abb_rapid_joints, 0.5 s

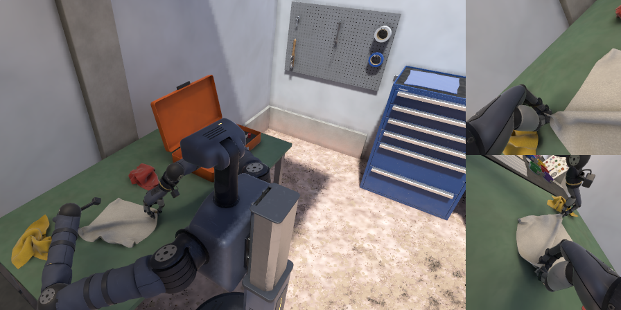R joints 78 42 -86 124 61 -61 35, 442 -36 830, 0 0 -100, 62 78 0, 0, tips 16 41 122, 24 55 124, 6 54 124, -10 43 56, -22 42 51. L joints 69 45 -68 93 51 -63 38, 655 207 833, 9 -2 -100, -98 18 -9, 0, tips 15 -40 125, 25 -51 126, 7 -47 125, -10 -43 56, -22 -42 51. Torso joints 567. Base. Camera -342 559 1803, 45 -68 -58, -83 -55 1
T_ROB_R: MoveAbsJ [78.5,41.9,-85.5,124.0,60.9,-60.6,35.1], vmax, fine, tool0;
T_ROB_R: g_MoveTo 0.0;
T_ROB_R: Set_thumb [15.7,40.9,122.1];
T_ROB_R: Set_index [23.5,55.1,124.4];
T_ROB_R: Set_middle [5.5,53.5,123.5];
T_ROB_R: Set_ring [-10.0,42.9,55.7];
T_ROB_R: Set_little [-22.0,42.1,50.9];
T_ROB_L: MoveAbsJ [69.0,44.7,-68.2,92.6,50.8,-62.5,38.2], vmax, fine, tool0;
T_ROB_L: g_MoveTo 0.0;
T_ROB_L: Set_thumb [15.2,-40.3,125.3];
T_ROB_L: Set_index [24.7,-50.5,125.8];
T_ROB_L: Set_middle [6.7,-46.5,125.0];
T_ROB_L: Set_ring [-9.8,-42.9,56.1];
T_ROB_L: Set_little [-22.1,-41.9,51.0];
Set_torso [566.9];
Set_base [0.0,0.0,0.0];

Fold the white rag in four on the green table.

T_ROB_R: g_MoveTo 0.1;
T_ROB_R: Set_thumb [15.9,43.0,121.5];
T_ROB_R: Set_index [23.2,54.0,123.8];
T_ROB_R: Set_middle [5.9,52.4,123.1];
T_ROB_R: Set_ring [-10.8,42.6,55.9];
T_ROB_R: Set_little [-21.3,41.3,51.3];
T_ROB_L: g_MoveTo 23.2;
T_ROB_L: Set_thumb [14.6,-27.7,124.4];
T_ROB_L: Set_index [23.4,-65.4,124.8];
T_ROB_L: Set_middle [6.6,-65.2,125.3];
T_ROB_L: Set_ring [-9.8,-39.7,64.3];
T_ROB_L: Set_little [-21.1,-39.9,57.5];
